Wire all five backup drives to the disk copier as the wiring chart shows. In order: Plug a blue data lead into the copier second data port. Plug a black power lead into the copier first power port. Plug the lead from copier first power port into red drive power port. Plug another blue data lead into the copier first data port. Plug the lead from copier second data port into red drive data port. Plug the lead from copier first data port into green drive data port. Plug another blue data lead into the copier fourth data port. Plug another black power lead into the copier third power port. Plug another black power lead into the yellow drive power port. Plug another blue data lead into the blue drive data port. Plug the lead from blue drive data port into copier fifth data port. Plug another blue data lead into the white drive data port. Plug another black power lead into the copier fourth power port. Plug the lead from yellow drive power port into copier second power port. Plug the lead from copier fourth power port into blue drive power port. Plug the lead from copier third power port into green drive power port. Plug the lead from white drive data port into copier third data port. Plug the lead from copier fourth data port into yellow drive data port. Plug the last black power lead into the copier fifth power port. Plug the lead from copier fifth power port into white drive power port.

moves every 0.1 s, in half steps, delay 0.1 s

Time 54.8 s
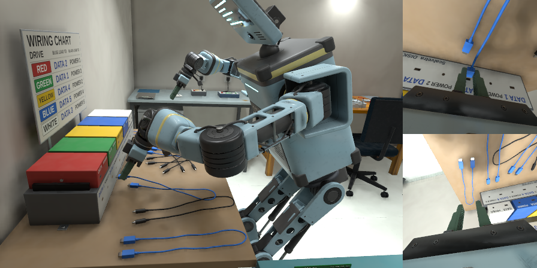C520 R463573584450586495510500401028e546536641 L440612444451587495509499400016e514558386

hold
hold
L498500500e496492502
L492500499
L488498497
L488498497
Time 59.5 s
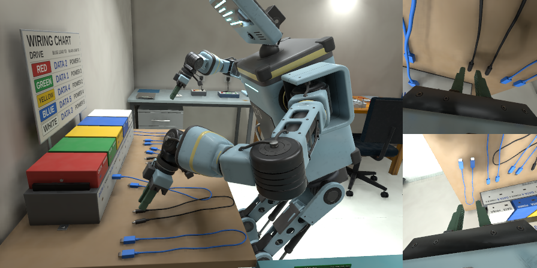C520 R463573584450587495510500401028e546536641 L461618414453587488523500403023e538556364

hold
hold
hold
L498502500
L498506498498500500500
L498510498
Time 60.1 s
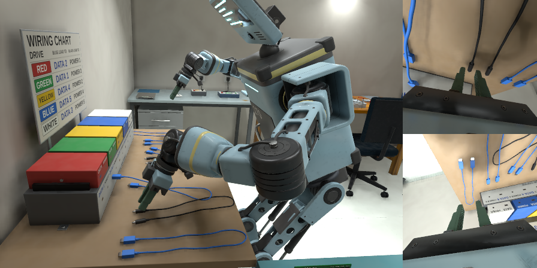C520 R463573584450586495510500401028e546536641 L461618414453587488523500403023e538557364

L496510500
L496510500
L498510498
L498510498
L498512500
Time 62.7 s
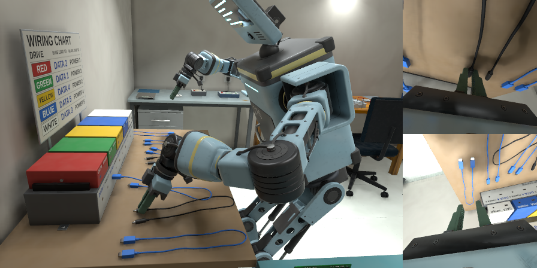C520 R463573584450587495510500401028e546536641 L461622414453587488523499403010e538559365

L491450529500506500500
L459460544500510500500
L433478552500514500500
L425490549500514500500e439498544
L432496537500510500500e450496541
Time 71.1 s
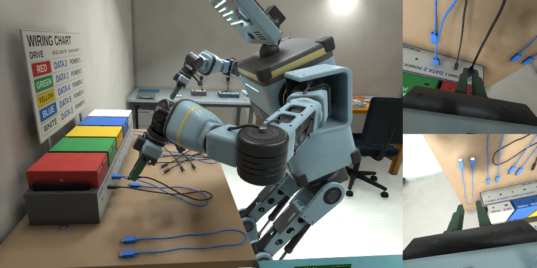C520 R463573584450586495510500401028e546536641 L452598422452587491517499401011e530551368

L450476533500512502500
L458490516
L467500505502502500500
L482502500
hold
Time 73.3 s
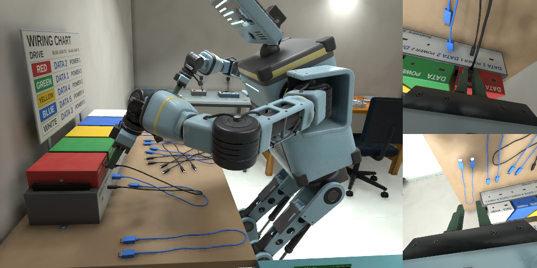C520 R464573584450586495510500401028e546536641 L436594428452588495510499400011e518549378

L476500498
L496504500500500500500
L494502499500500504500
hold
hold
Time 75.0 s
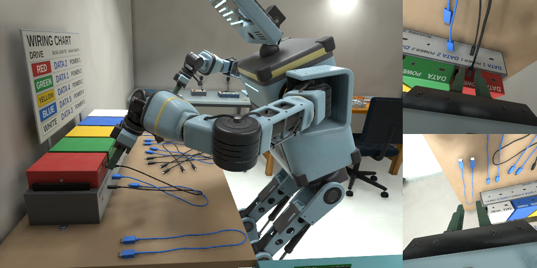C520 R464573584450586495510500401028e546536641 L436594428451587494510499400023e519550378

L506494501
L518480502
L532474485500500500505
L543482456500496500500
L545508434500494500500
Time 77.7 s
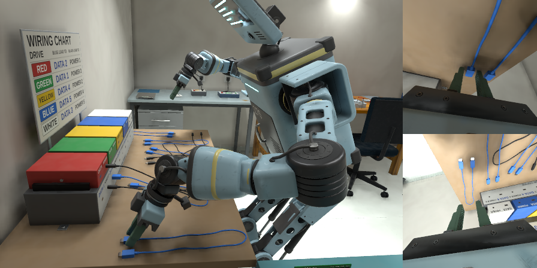C520 R463573584450586495510500401028e546536641 L460623384452587490519499402028e553554357

hold
L500502500500500500472
hold
hold
hold
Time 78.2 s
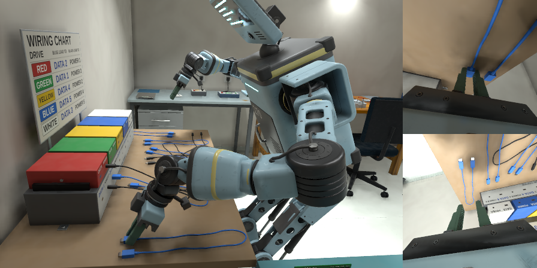C520 R464573584450586495510500401028e546536641 L460623385451587490518499402016e553554357

L500498498
L508486501
L513468507
L510450523500502500500
L498440540500504500500e488482501
L476440556500506498500e463486510
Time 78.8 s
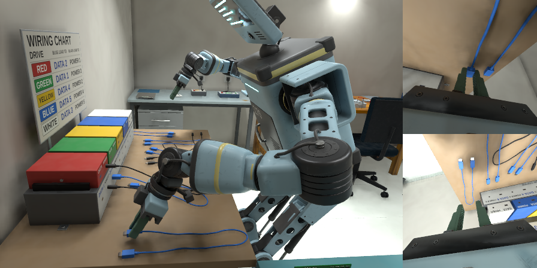C520 R463573584450586495510500401028e546536641 L462618386451587490519499402016e555552356

L461444568500506498500
L457448572500506500500
L457452572500508500500
L459480566500508500500
L462516557
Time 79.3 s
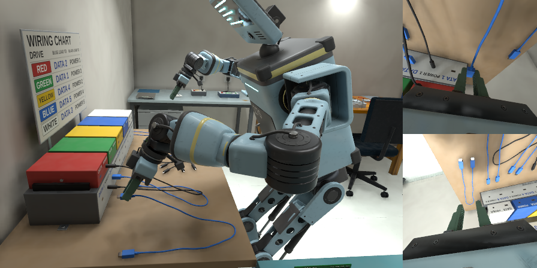C520 R463573584450587495510500401028e546536641 L454603402451587492513499401016e541551362

L468544535500502500500
L475554514e480518516
L476542500
L474520497
L482508498
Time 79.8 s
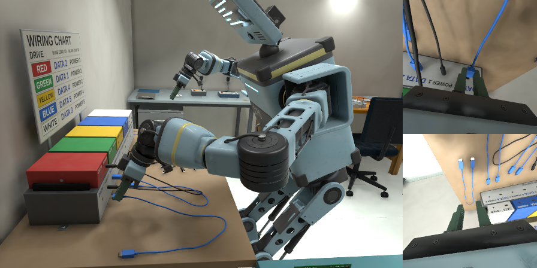C520 R463573584450587495510500401028e546536641 L444611412452587494510498400016e531555368

L494502499
hold
hold
L500500500
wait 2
L498500500
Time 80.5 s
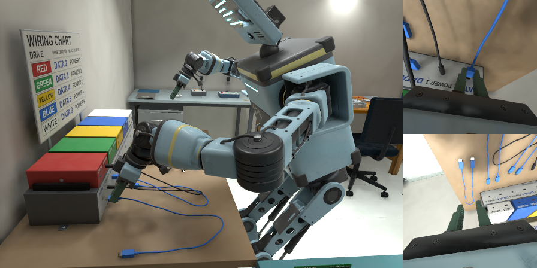C520 R463573584450586495510500401028e546536641 L442612412451587494510499400016e530556369

L494500499
L490500499
L488500499
L488500499
L490500501
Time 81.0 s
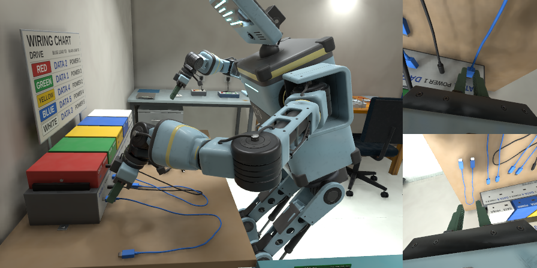C520 R463573584450586495510500401028e546536641 L440612412452587494510499400016e529556370

L488500499
L486500499
L482500498
L480500498
L478500498
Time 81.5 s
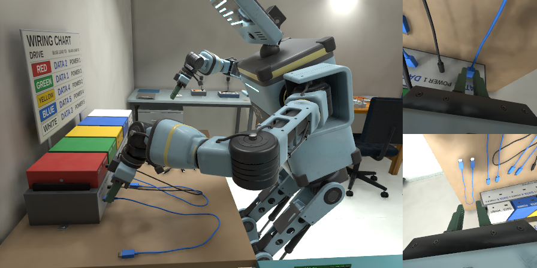C520 R464573584450586495510500401028e546536641 L439612412453588494510498401016e528556371

L474500497
L476500498
L472500497501500506500
hold
L496504500500500500500
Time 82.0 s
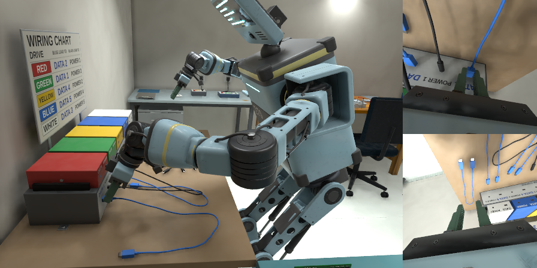C520 R464572584450586495510500401028e546536641 L438612412453588494509499400016e526556372

hold
hold
hold
L492504501500500500500
hold
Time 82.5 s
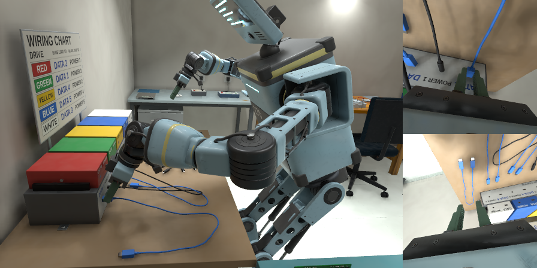C520 R464573584450586495510500401028e546536641 L438612412454588494509498400016e527556372

L494504501
L500504502
L504504500
hold
hold
L504504502500500498512
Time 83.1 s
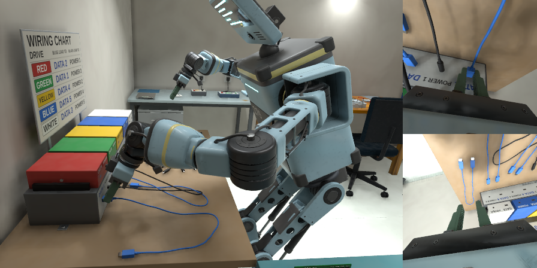C520 R463573584450587495510500401028e546536641 L438612412453588494509498400016e527556372

hold
hold
hold
hold
L506490501
L518476502500500500472
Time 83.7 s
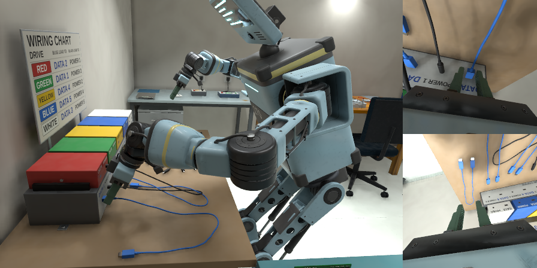C520 R463573584450586495510500401028e546536641 L439612412454589494509498400028e527556372

L526454505
L527432509502502500500
L526420523502504500500
L526418539500504500500e494464497
L530436559500506500500
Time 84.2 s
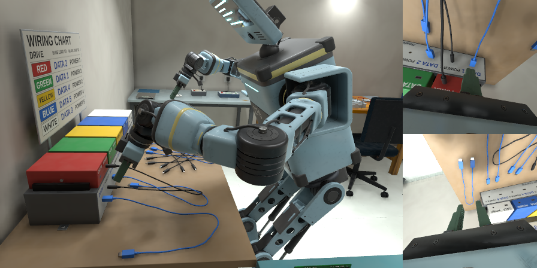C520 R464573584450586495510500401028e546536641 L445596416453588496508499400000e530551368

L539462576500508500500
L544494585500508500500
L544514585500508502500
L542530583500508502500
L540538578500508500500e475520526
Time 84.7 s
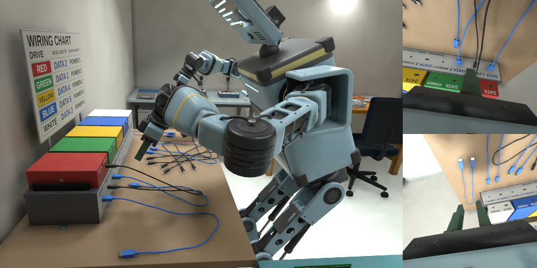C520 R463573584450586495510500401028e546536641 L455590434452588498502499400000e525549372

L534536564500506500500e478514524
L524524545500504500500
L512514523500504500500
L503506508
hold
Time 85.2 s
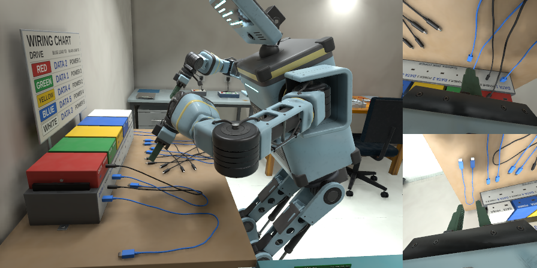C520 R463573584450586495510500401028e546537641 L463598449451587501496499400000e519553378

L500500500
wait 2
L492514501
L480532500
L470550501500502500500
L462560502502504500500
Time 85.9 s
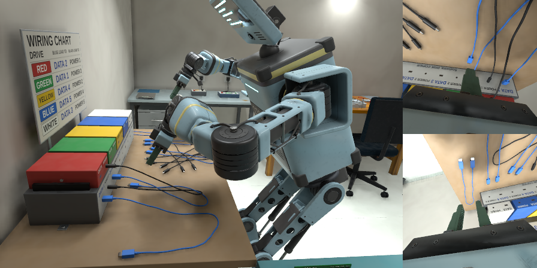C520 R464573584450586495510500401028e546537641 L460602449452588501496499400000e519555379

L460568502502504500500
L460564500500504502500
L466548499500504502500
L474530497500502500528e495506510
L486514499e495498506
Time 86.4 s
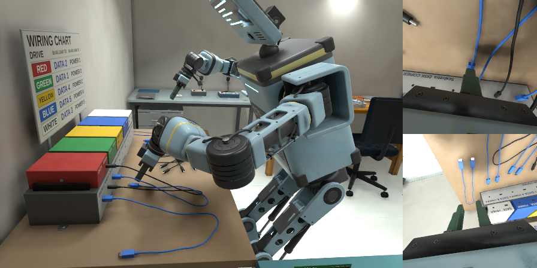C520 R463573584450587495510500401028e546537641 L451617450451587503492499400000e518563383

hold
L500500500
hold
hold
hold
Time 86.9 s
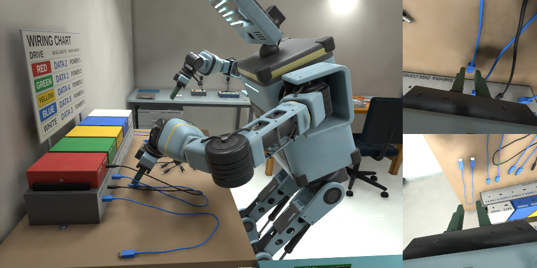C520 R463573584450586495510500401028e546536641 L449619449452587503492499400028e517563384

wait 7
L500500498
hold
hold
hold
L500502500
L498506500500502502500
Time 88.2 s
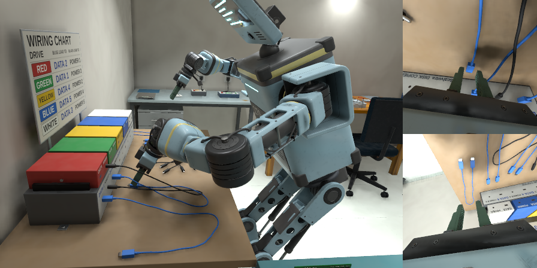C520 R463573584450586495510500401028e546536641 L449619449452587503492499400028e518563383

L498510500
L498512498
L498512500
L496512500
L498512500
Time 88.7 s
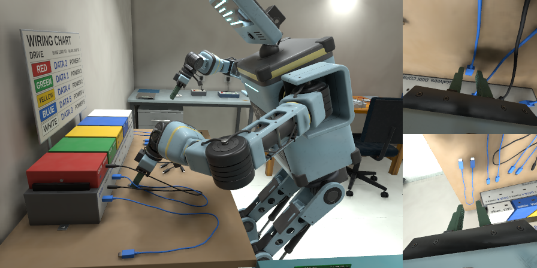C520 R463573584450586495510500401028e546536641 L448621449451587504491499400028e518564384

L498512500
L498510500
L500500500
hold
hold
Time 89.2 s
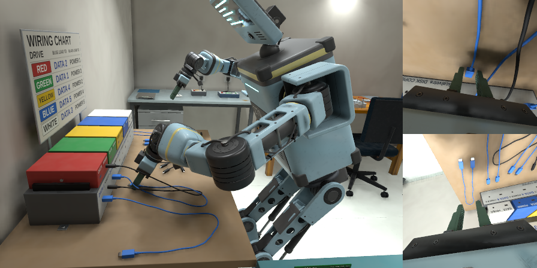C520 R464573584450586495510500401028e546536641 L448623449451587504491499400028e518565384

hold
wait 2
L498500498500500500472
hold
hold
L500500500
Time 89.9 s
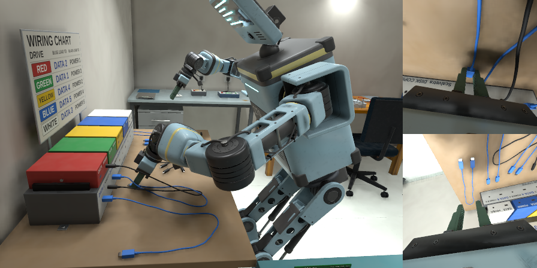C520 R463573584450586495510500401028e546536641 L448623449451587504491499400016e518565384

L502496500
L512480499
L524460500
L534440499
L542428498
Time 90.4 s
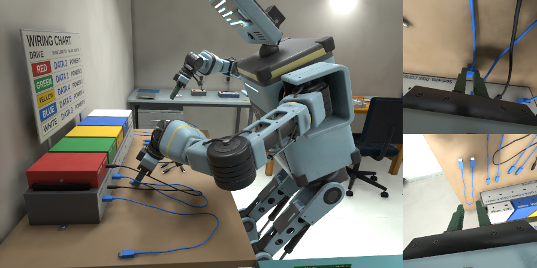C520 R463573584450586495510500401028e546536641 L450618449451587504491499400016e519563382

L547424497e508462477
L541424492e511460475
L523430470500496500500e517462472
L500436444500492500500
L480448422500490498500
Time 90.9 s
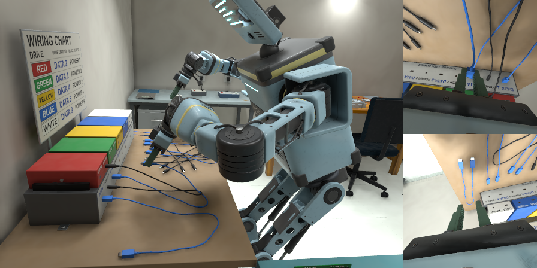C520 R463573584450586495510500401028e546536641 L460600447450587504491499400016e522554375

L467460410500488498500
L459482403500486500500
L457498403500486502500
L458512415500488502500e522496484
L458518434498490500500e509494493
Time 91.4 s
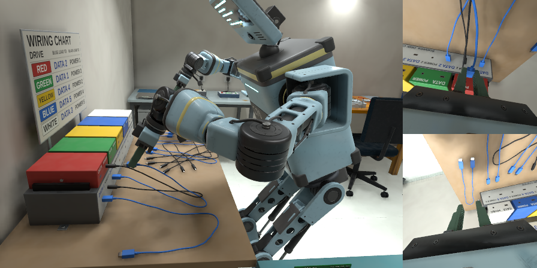C520 R463573584450586495510500401028e546537641 L452590422451587498504500400016e531549367

L460516462498494500500e493502505
L465512484
L480506496
L494502497
hold
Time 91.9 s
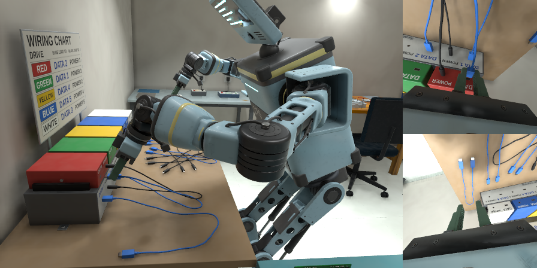C520 R463573584450587495510500401028e546536641 L443594412451587495509499400016e530549368

hold
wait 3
L500498500
L498498502
hold
hold
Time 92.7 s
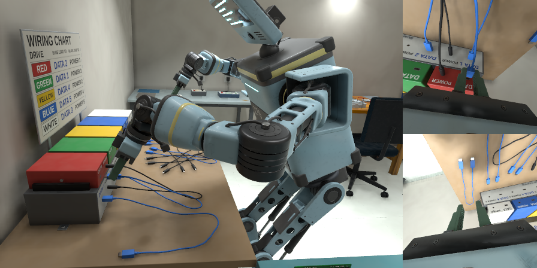C520 R463573584450586495510500401028e546536641 L443594412451587495508499400016e530549368

hold
L498500500
L494500499
L490500499
L488500499
L488500499
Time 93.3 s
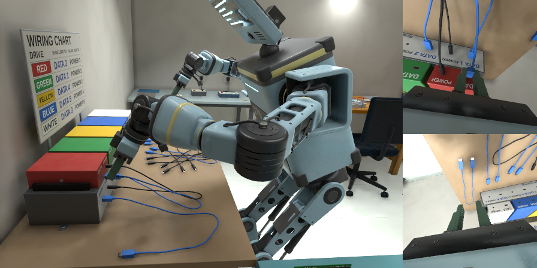C520 R463573584450586495510500401028e546536641 L441594412451587495508499400016e529549368

L490500499
L488498499
L486498499
L484498498
L482498498
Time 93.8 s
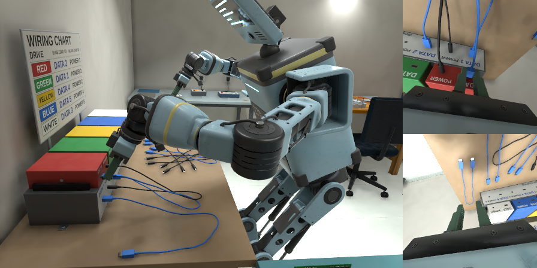C520 R464573584450586495510500401028e546536641 L439594412452588495508499400016e528549370

L478500498
L476500498
L478498498
L474500497
L472500497501500506500
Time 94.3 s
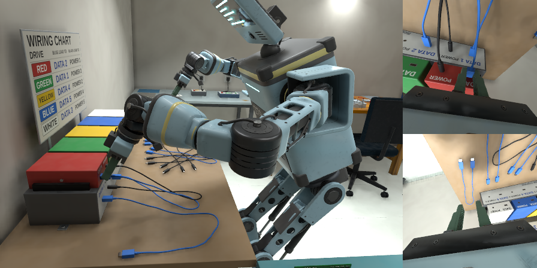C520 R464572584450586495510500401028e546536641 L438594412453588495509498400016e526549371

L494502499500500502500
L494502499500500504500
hold
hold
hold
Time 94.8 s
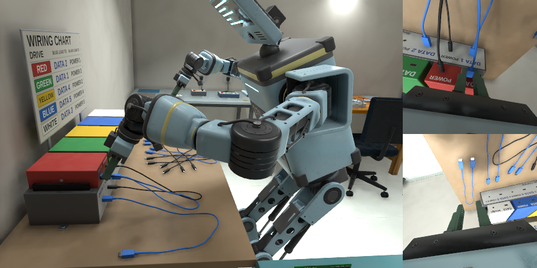C520 R464573584450586495510500401028e546536641 L438594412453588494509498400016e527550370

hold
L498500502502500504500
L502500502
hold
L502498502
hold
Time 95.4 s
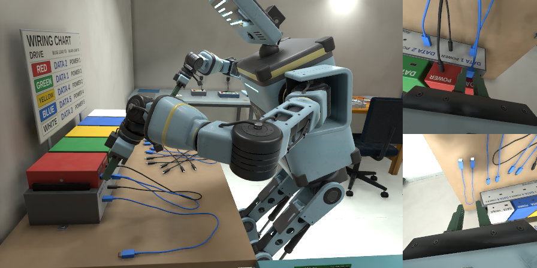C520 R463573584450587495510500401028e546536641 L438594412451587495509499400016e527550370

hold
L502498502500500500512
hold
hold
hold
L506494499
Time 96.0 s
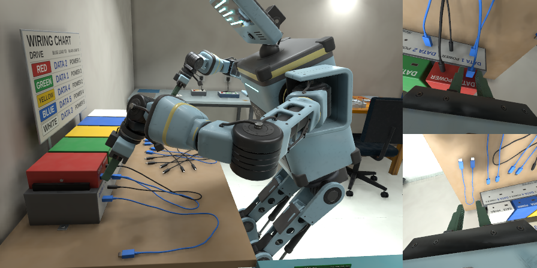C520 R464573584450586495510500401028e546536641 L438594412451587495509499400028e527550370

L516480500
L531472489
L547476469500498500500
L558490445500494500500
L557510431500492500500
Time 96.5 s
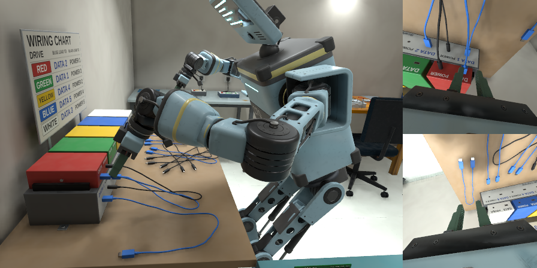C520 R463573584450586495510500401028e546536641 L446588408451587494510499401028e533548366

L554528425500492500500
L550540427500492500500
L549546429500492500500
L549548429500492500500e569490477
L545550430500494500500
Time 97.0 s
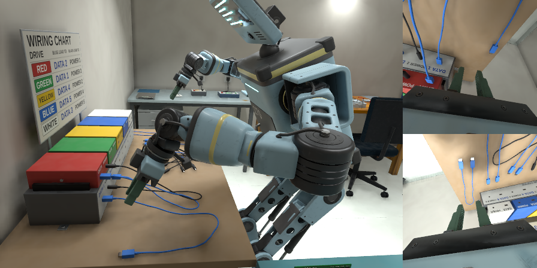C520 R463573584450586495510500401028e546536641 L461597388451587490518499402028e553548356

L541552434500494500500
L521558448500494498500
L491562469
L473560487
L475546493
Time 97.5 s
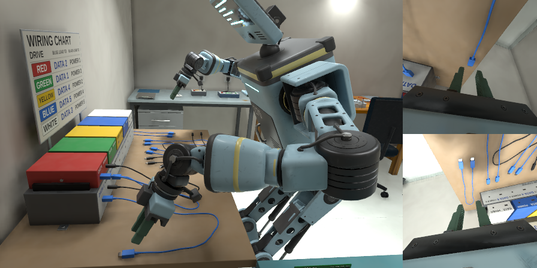C520 R464573584450586495510500401028e546536641 L466613375452587488522499402028e563548353

L484526496
L494510499
hold
hold
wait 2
L500506496500504500500
